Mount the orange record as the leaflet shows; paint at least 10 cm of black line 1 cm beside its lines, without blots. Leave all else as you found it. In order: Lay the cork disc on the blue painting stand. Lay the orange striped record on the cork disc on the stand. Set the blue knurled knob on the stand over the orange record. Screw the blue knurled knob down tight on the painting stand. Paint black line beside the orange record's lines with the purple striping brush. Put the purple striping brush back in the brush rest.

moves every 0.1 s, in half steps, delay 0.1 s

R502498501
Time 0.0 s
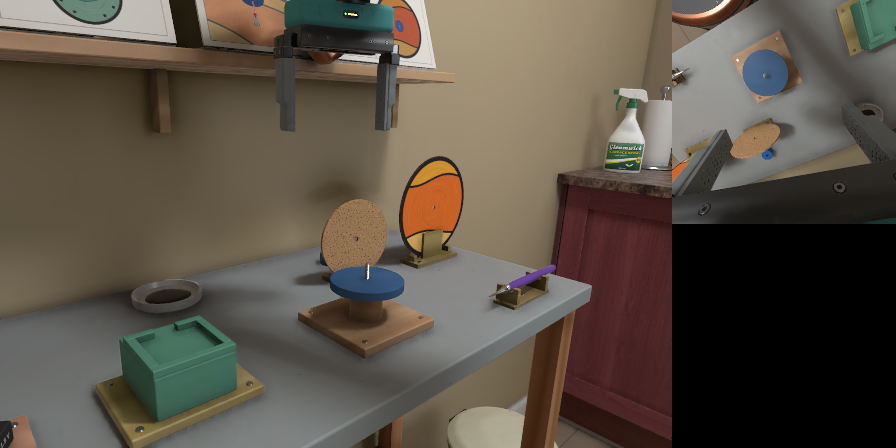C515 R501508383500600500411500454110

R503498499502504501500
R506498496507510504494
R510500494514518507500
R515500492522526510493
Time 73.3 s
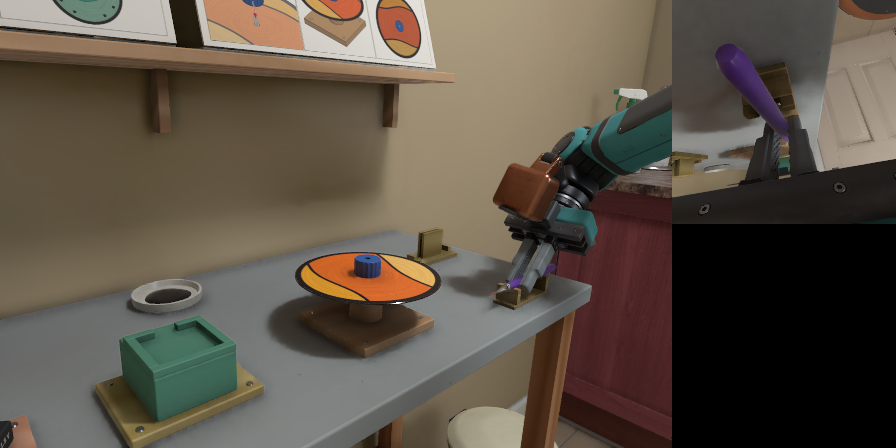C515 R565559402446571454565499424010

R444440496508514498500
R413436494512522496500
R394440497514528496500
R381448499516530495500
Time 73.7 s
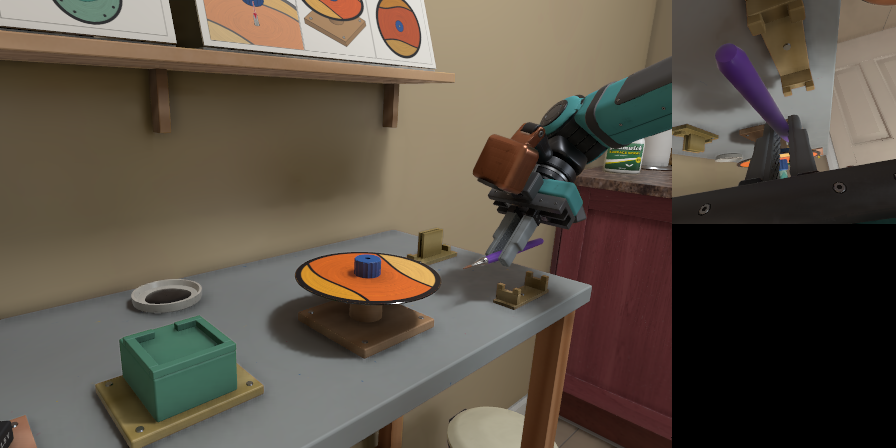C515 R552549402444575464556502417010

R377454497520528494500
R376460495523526492500
R376466493524524492500
R377472493527522490500
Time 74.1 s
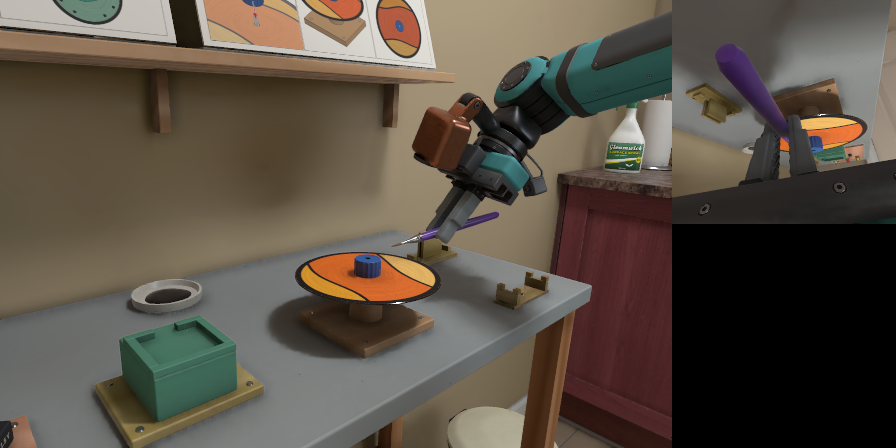C515 R530542401444581483542510410010

R377478493528520490500
R375484493531518488500
R374492491531516486500
R374500491534512482500
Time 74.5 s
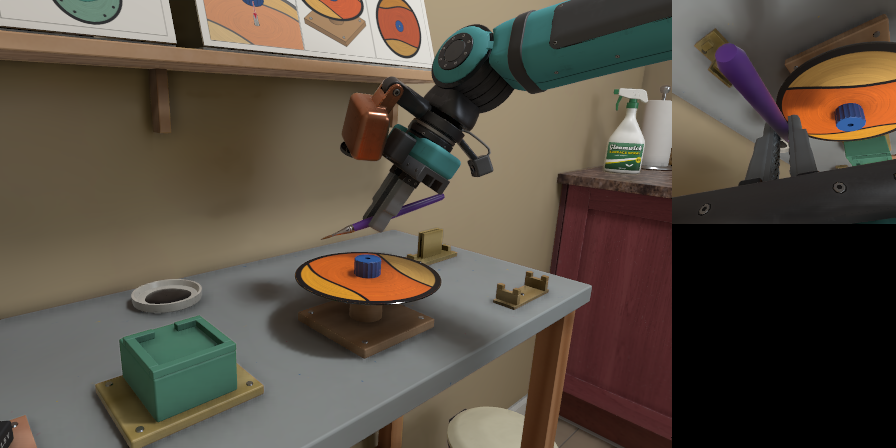C515 R508540400451587504533523409010

R375506488536508480500
R375512488536506478500
R377516486537504477500
R379518488538504478500
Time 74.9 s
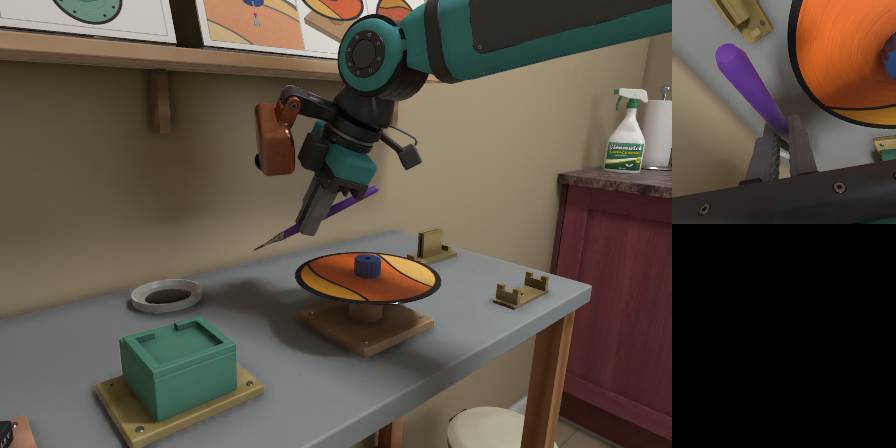C515 R485542398464590526534538414010

R380518487537504476500
R383518488536504477500
R393520487534502479500
R427526491524502485500
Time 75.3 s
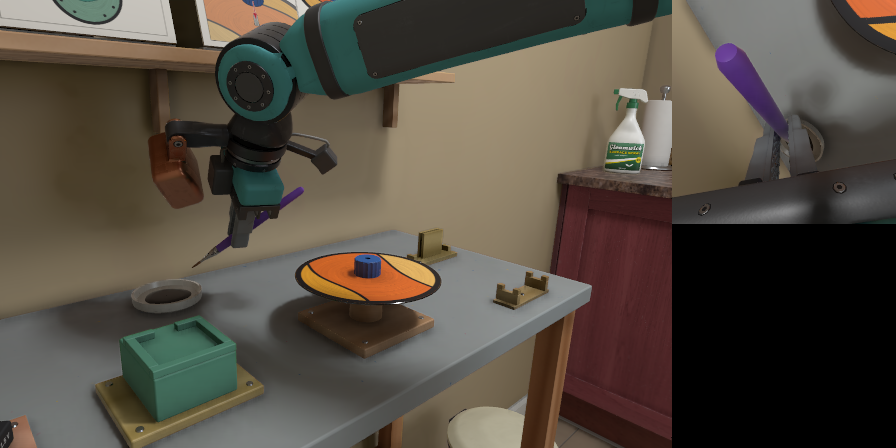C515 R464546396479586546539551423010

R464528495
R494520499
hold
R503500499
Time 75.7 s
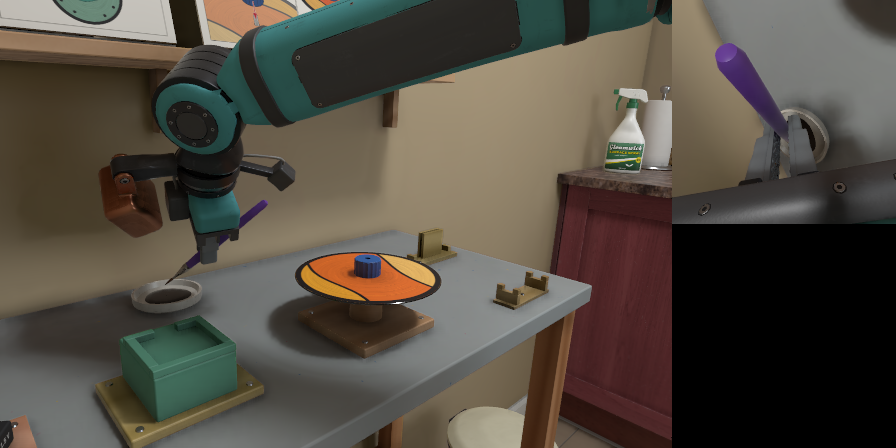C515 R459550396482584551540554426010

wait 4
R504496500
R506496501
hold
hold
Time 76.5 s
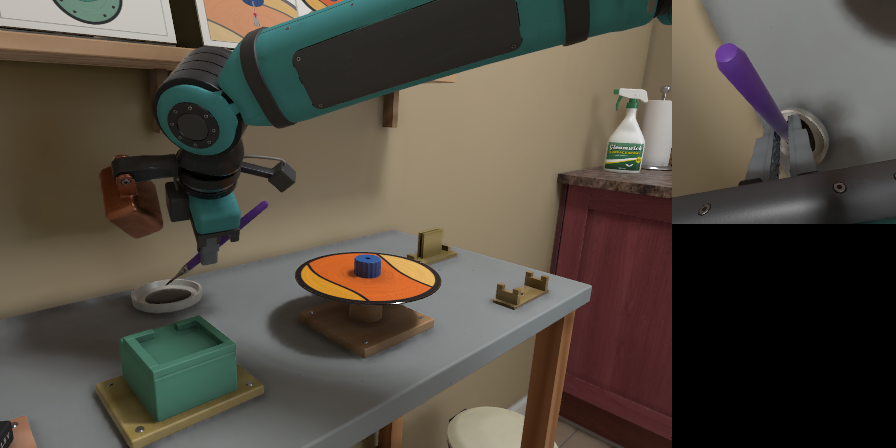C515 R459550396482584551540554426010

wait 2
R503502499
R503506499
R503510499
R501510498
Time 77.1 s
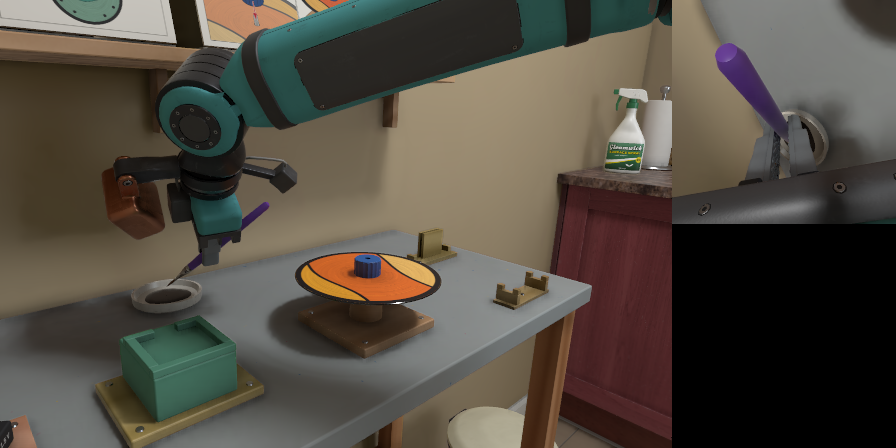C515 R459551396482584551540554426010

R501510498
R503510499
R503508499
R503508499
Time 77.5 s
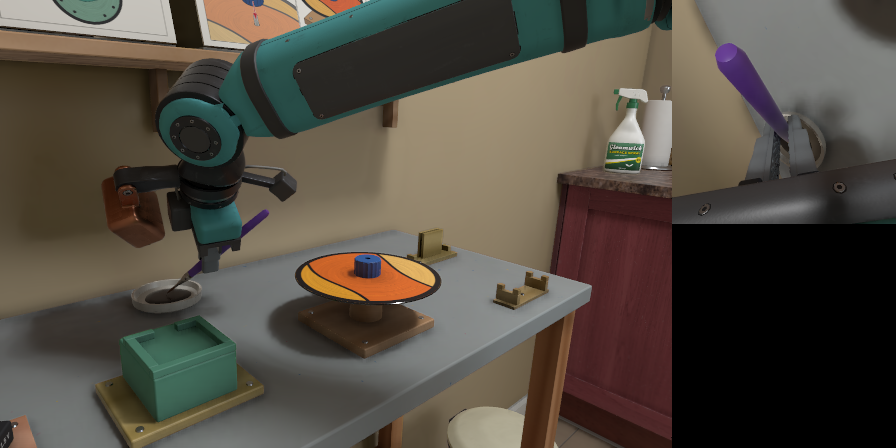C515 R459553396482584551540554426010

hold
R503496499
hold
hold
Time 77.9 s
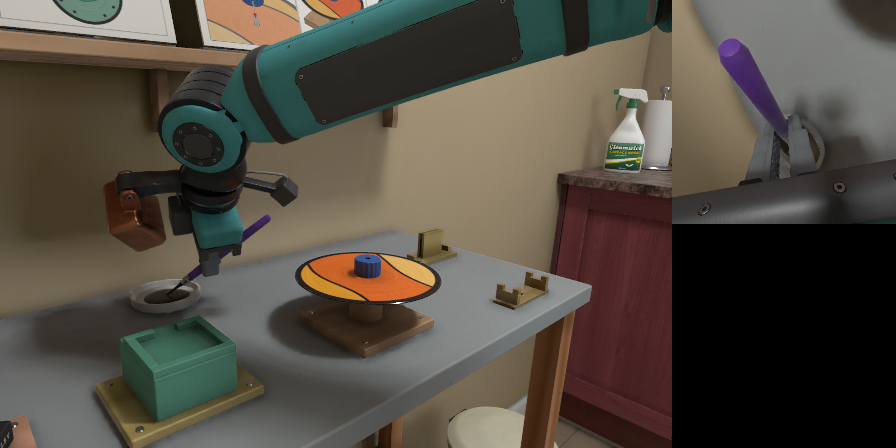C515 R459554396481584551540554426010

hold
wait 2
R503484499
R507470499501500498500
R530454501500502491500
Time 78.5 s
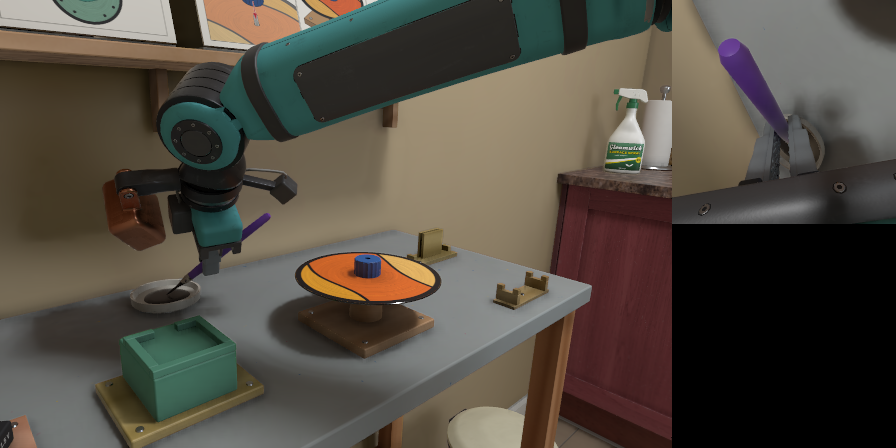C515 R459553396482584551540554426010

R559444502499506481500
R589440503497510473500
R606442504497512467500
R613446505495514463500
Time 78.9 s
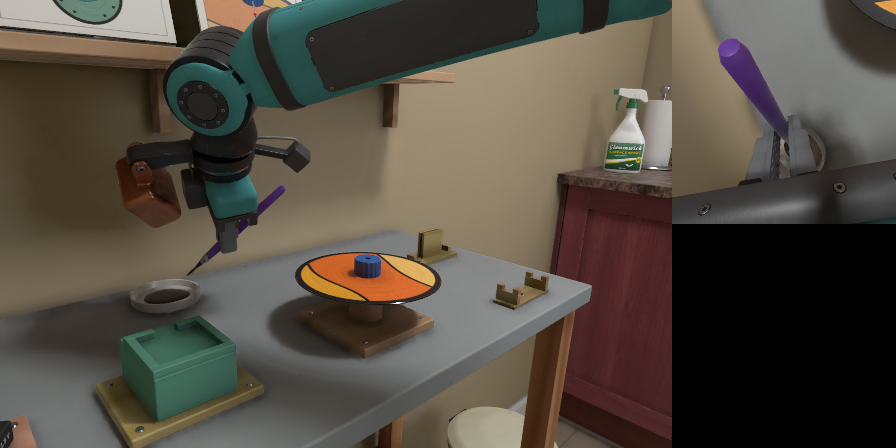C515 R470543397493586551543548424010

R617450505495514461500
R619450506495512461500
R620452506496510461500
R621454506495510462500
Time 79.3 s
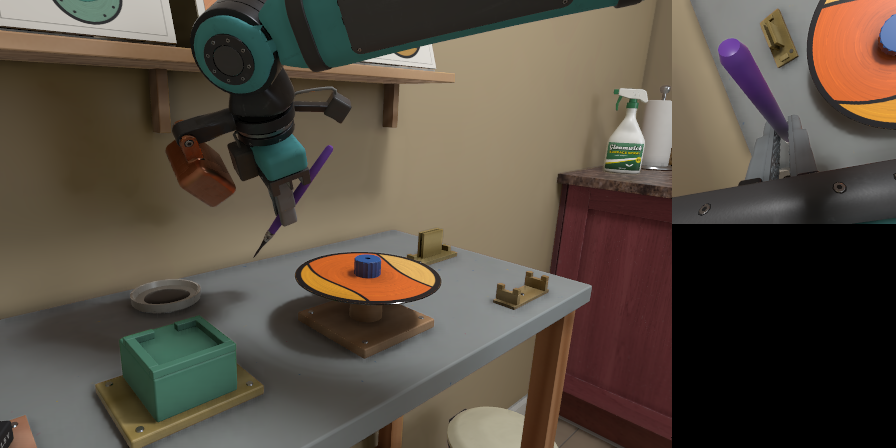C515 R490535398517586548547536419010

R621460505496508462500
R618472507495506464500
R609482506494504465500
R576498504496502476500
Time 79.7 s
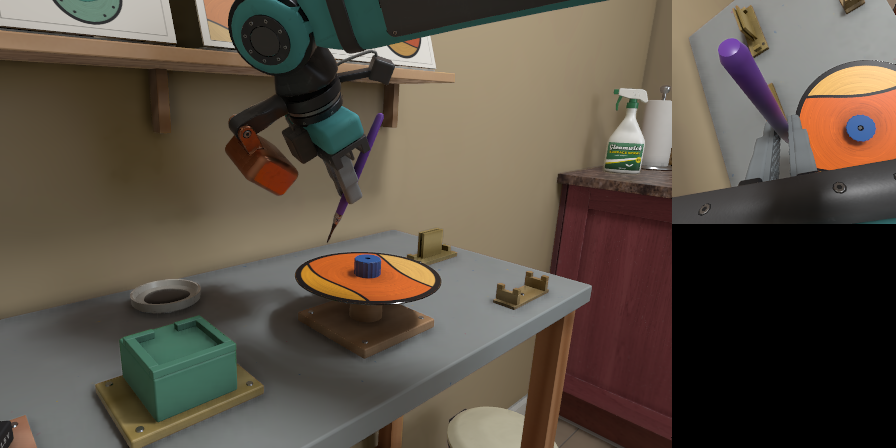C515 R511529399537581544550522417010

R537512502
R511514499501502496500
hold
hold
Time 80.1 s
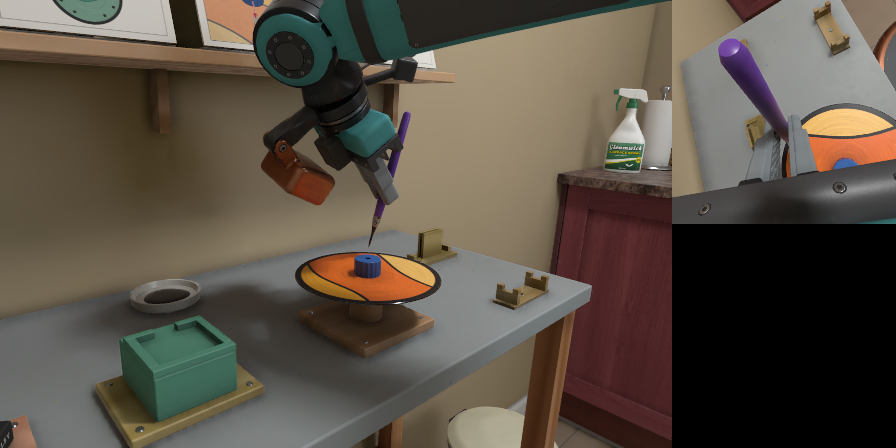C515 R518530399544579543551517416010

hold
R503498500
R504502498
R504506498
R504506498
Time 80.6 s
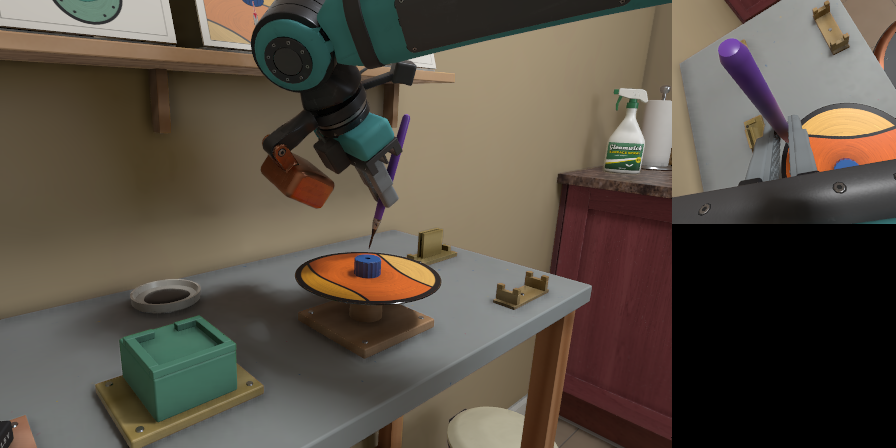C515 R518531399545578543551517416010

R504506498
R504506498
R504506498
R503506500
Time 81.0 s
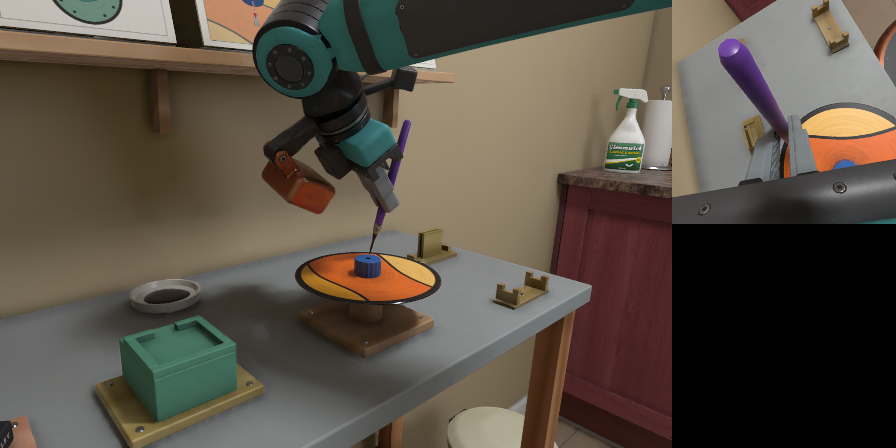C515 R518532399545578543551517416010

R503506500
R503498500
hold
hold
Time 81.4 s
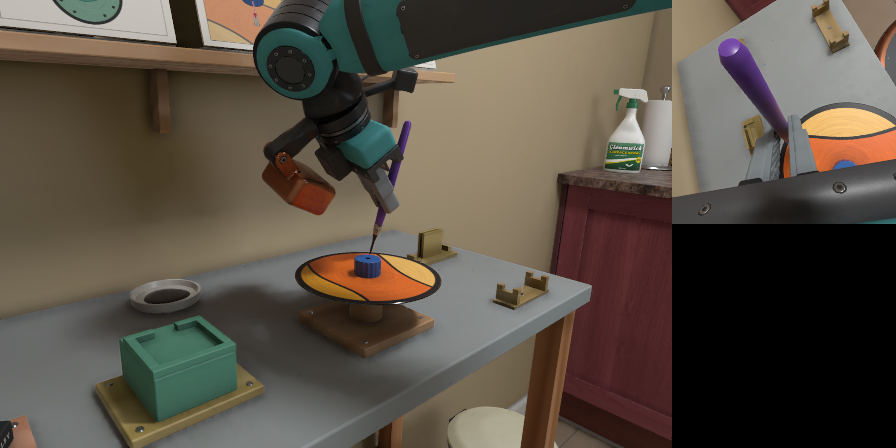C515 R518532399545578543551517416010

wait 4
R504500495
R505500491
R509500486
R510500482
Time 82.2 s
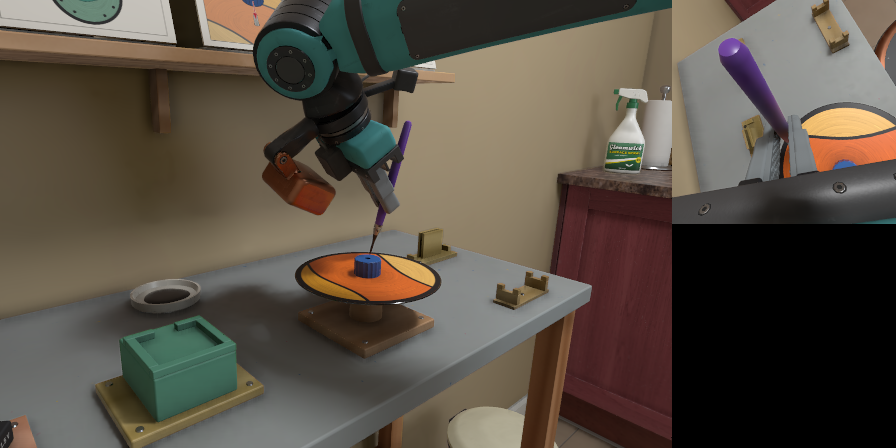C515 R519532399545578544551518416010

R511500480
R509500479
R509500479
R509502479
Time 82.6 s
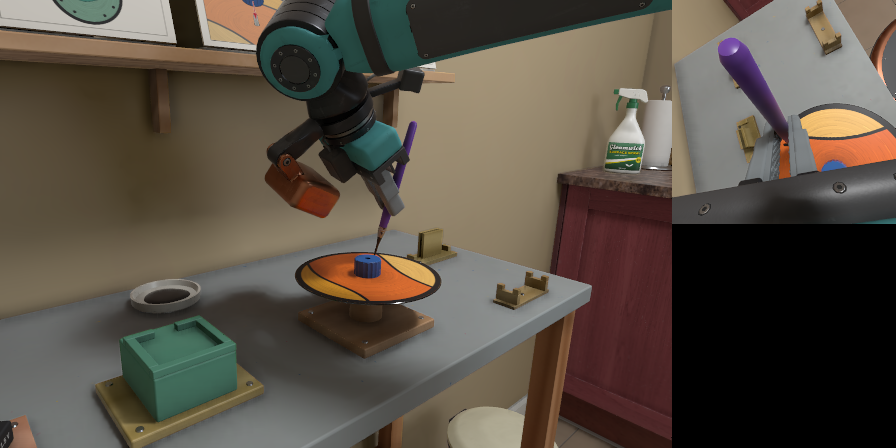C515 R520532395545578543551518416010

R508502478
R508502478
R508500478
R508500478
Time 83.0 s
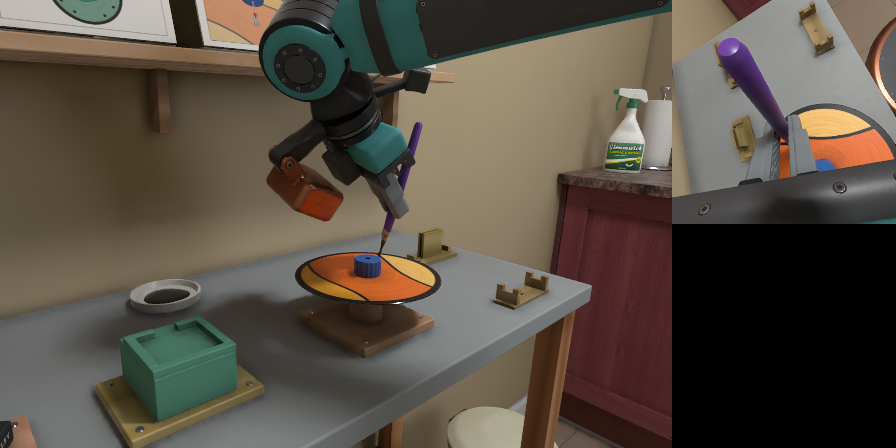C515 R521533392544578544551519416010

R509500476
R508500478
R508502478
R508502478
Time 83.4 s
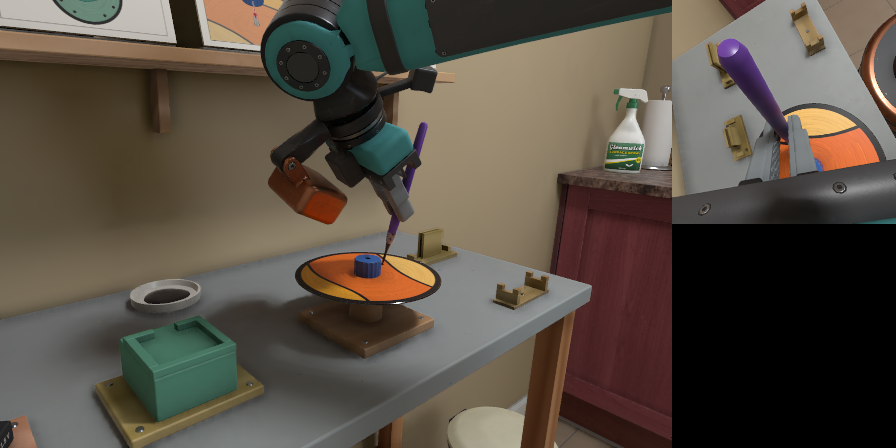C515 R522533388545578544551518416010

R509502479
R511500478
R511502478
R511502478
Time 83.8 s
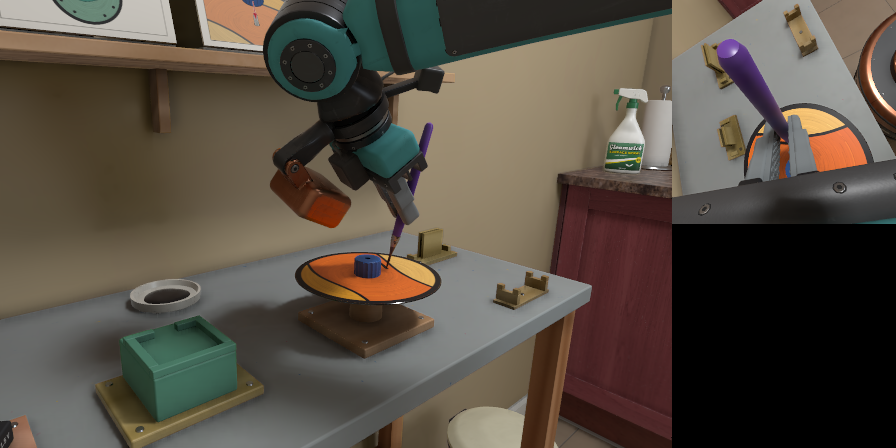C515 R523533385544578544551518416010

R511502478
R511500478
R512500479
R512502479
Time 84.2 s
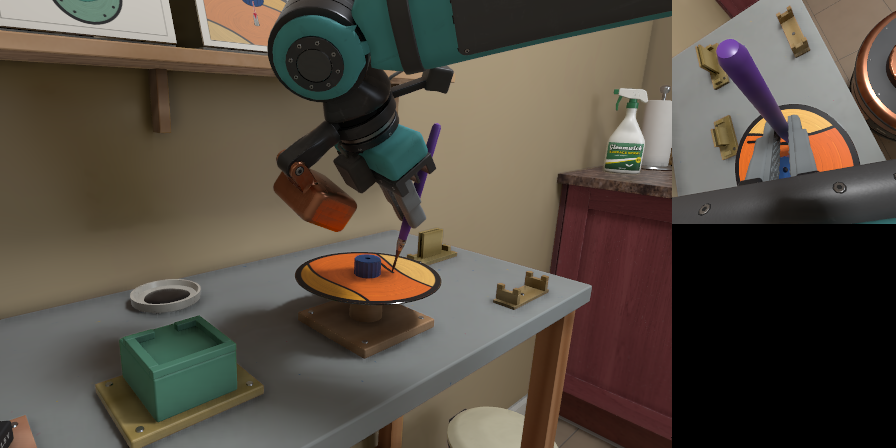C515 R524533381544578544551518416010

R512502479
R512502479
R514500480
R514500480
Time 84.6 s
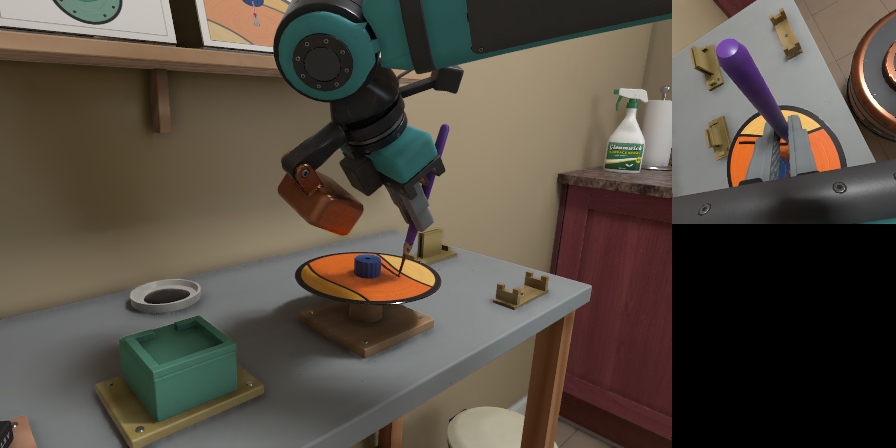C515 R526533378544578544551519416010

R515500481
R515500481
R515500481
R515500481
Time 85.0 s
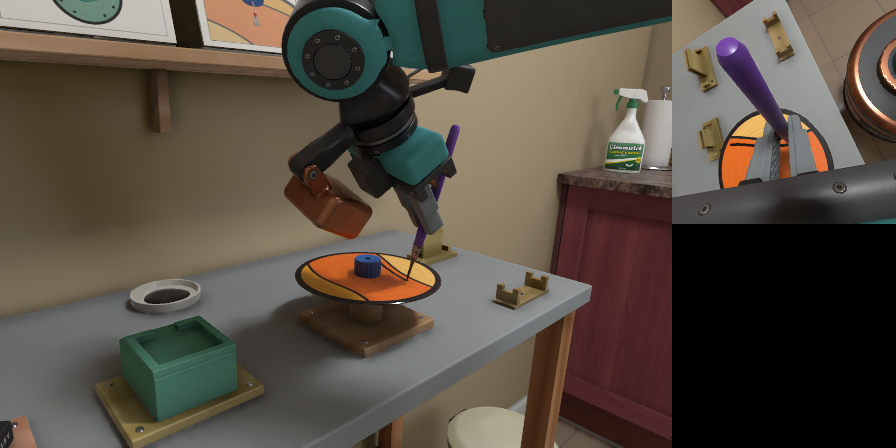C515 R528533375544578543551518416010

R517502483
R517502483
R517500483
R515500481
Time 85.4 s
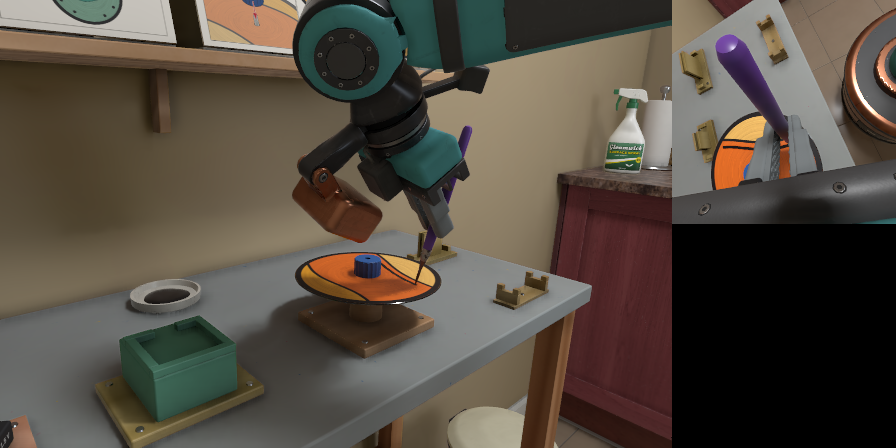C515 R530533372544578544551518416010

hold
hold
hold
R501496498500500500500
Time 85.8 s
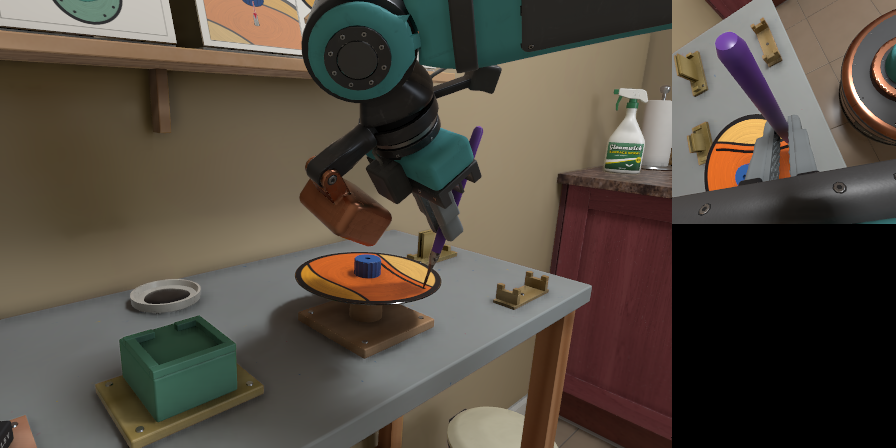C515 R531533370545578543551518416010

R503488500
R504478501497498500500
R515472507491496508500
R524476515483496517500
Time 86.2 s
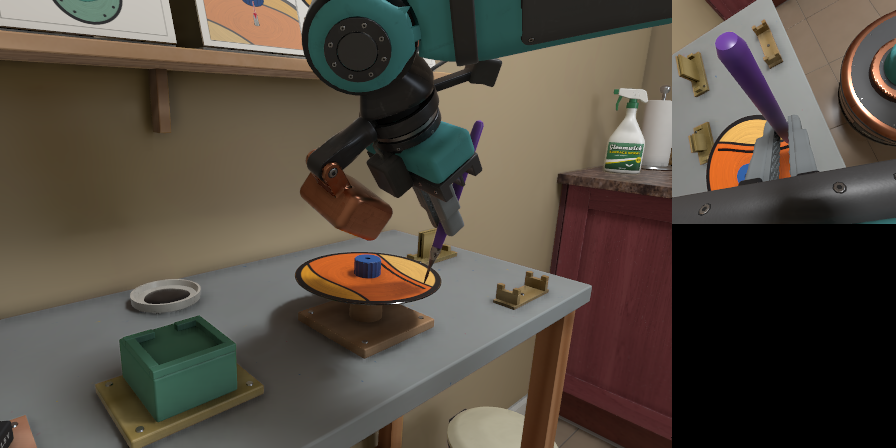C515 R532530371544580542552516416010

R533490522476494526500
R537506525472494529500
R539514525471492530500
R538518527471492531500
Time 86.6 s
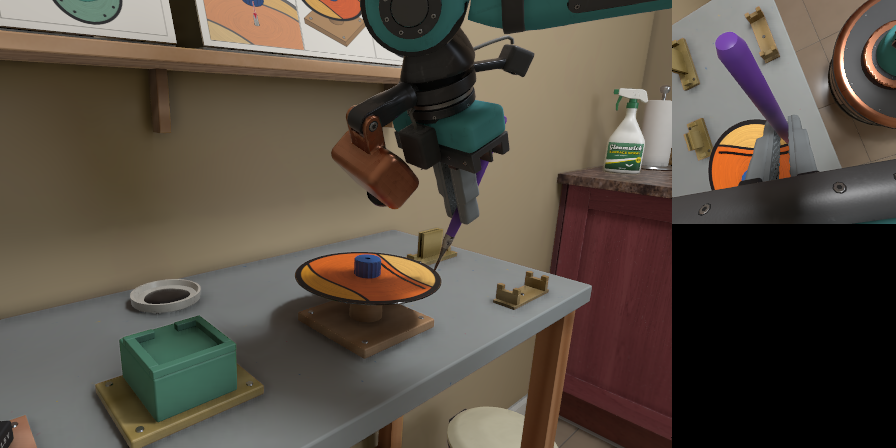C515 R538531375528591529552511416010

R538518526471492531500
R537520527472492531500
R537520527472492532500
R535520527473492530500
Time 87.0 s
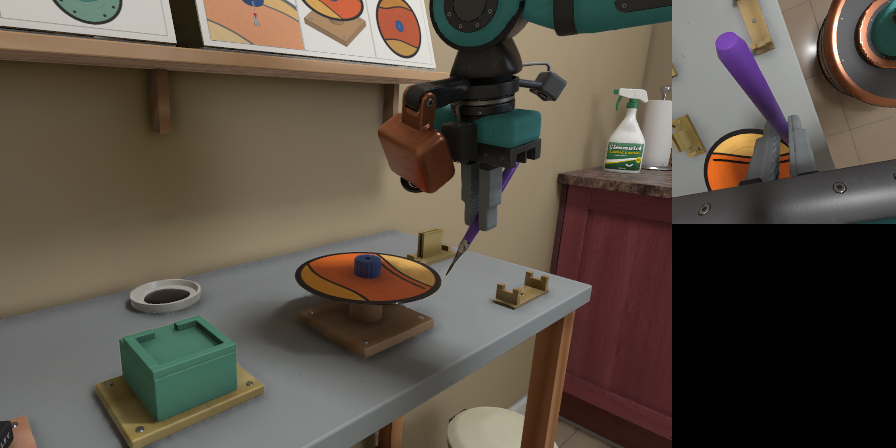C515 R544534380508599512555506417010

R534520529474492530500
R534524528472494529500
R534524531471494531500
R535526531471494531500
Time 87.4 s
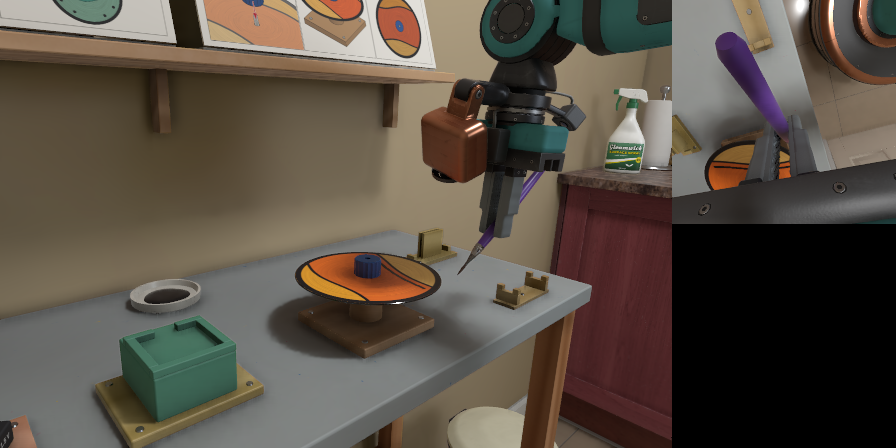C515 R550539385489599494558502419010

R534528532474492531500
R534532532475492531500
R535534535473492530500
R535536535472494532500
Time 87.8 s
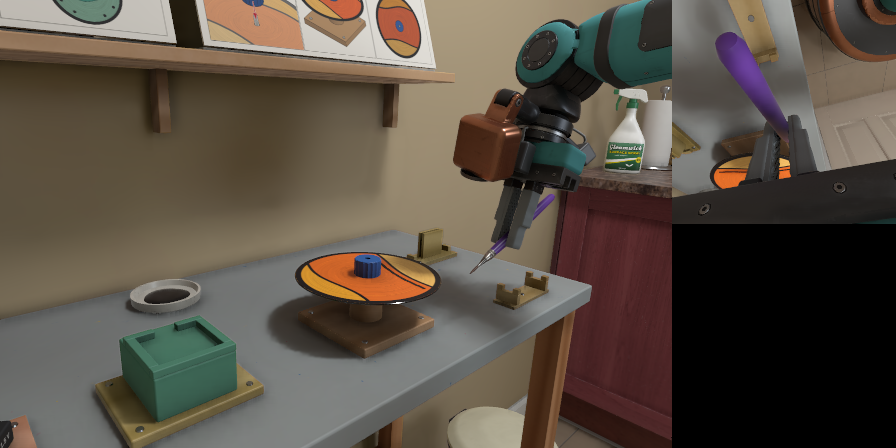C515 R556544392470593477562501421010

R534536536473494530500
R532536535473494530500
R532540535472492529500
R531542534475494529500
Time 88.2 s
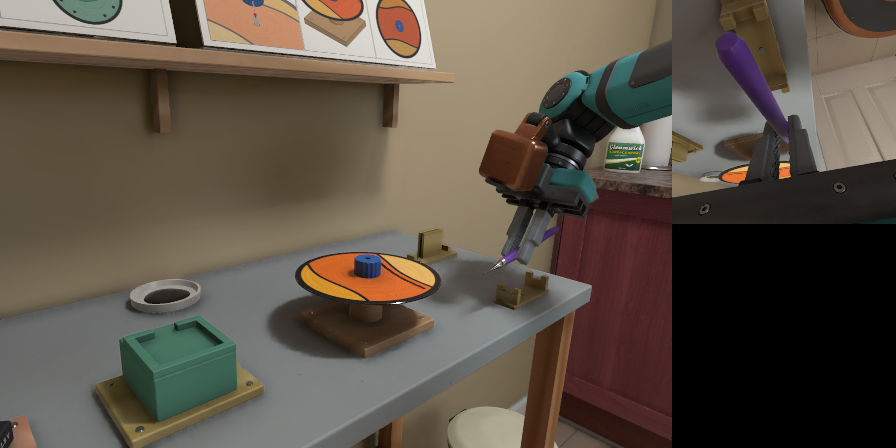C515 R562551398454580461565500424010

R523540524483496520500
R512534510492498509500
R503522499
hold
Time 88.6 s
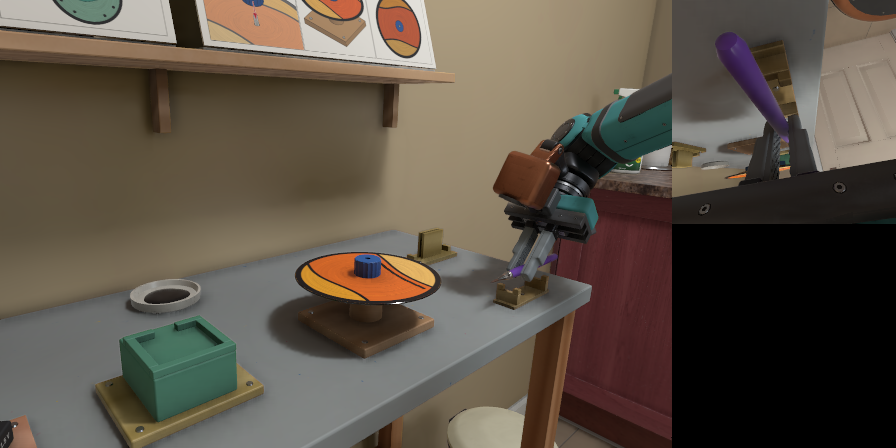C515 R565558402448572453566499425010

hold
R501498498
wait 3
R499498497
hold
R498498496
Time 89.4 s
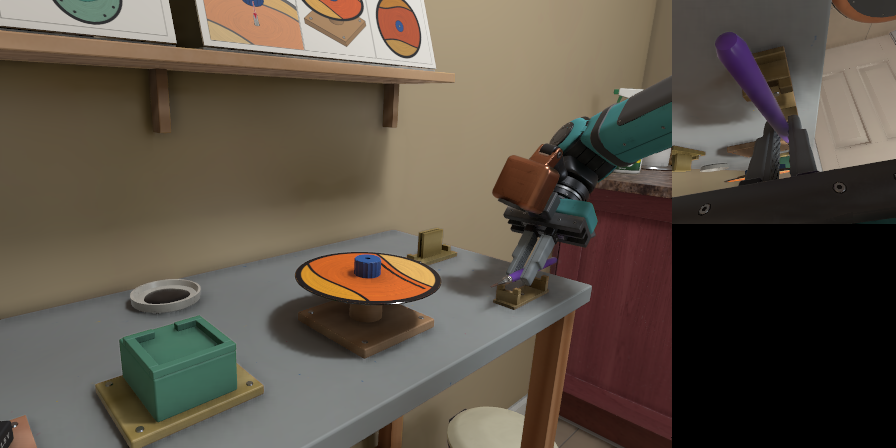C515 R565558402448572454566499425010

hold
hold
hold
R503506499
R502512501501500503500
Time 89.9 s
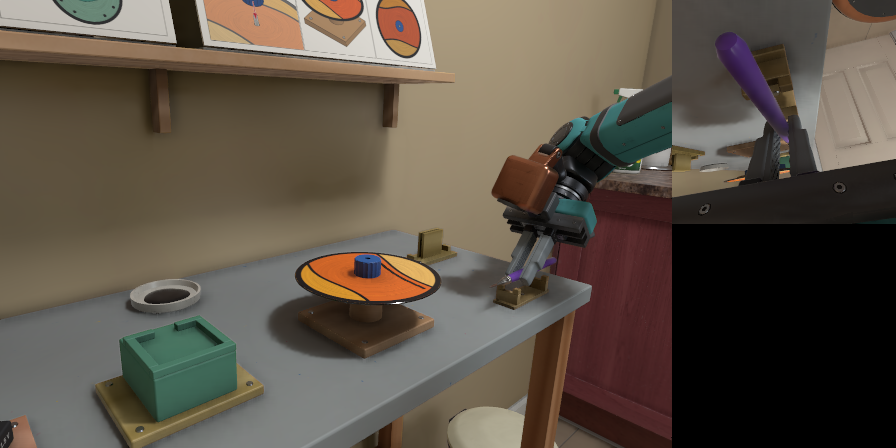C515 R565558401448572454566499425010

R502516501
R500514500499500502516
R501508498
hold
